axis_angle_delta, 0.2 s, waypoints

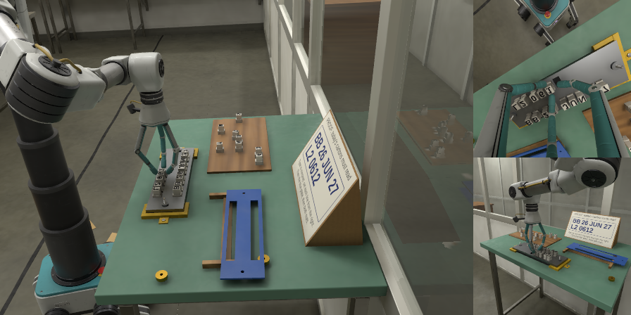R 365 -234 43, -1 -5 -100, 95 30 -2, 27, tips 0 -20 199, 16 9 199, -18 10 199. Base. Camera 382 -1311 680, 16 85 -50, 98 -21 -5

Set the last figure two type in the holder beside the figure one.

position: 0.8 0.5 2.0; rotation: 0.02 0.02 -1.00 2.5; gripper: 3.0; thumb: 0.0 -0.2 0.0; index: 0.2 0.2 0.1; middle: -0.1 0.1 0.0
base: 0.0 0.0 0.0
